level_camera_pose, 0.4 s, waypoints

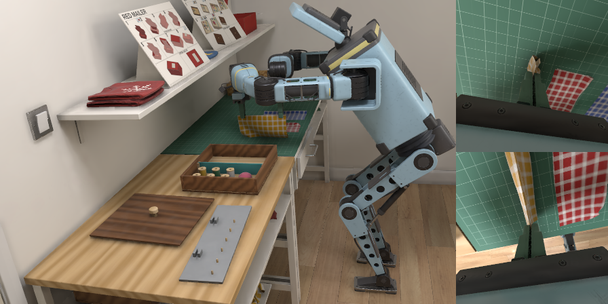R 171 641 1991, 0 100 0, 32 0 95, 2. L -1 641 2045, 0 100 1, 32 -1 95, 2. Base. Camera 749, -4 37 93, 99 11 0
R543660748500600500532500595002 L500660761500600501532499595002 B500500500

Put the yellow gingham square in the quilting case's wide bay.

R538660749499600500531500595000 L495660762500600501532499595000
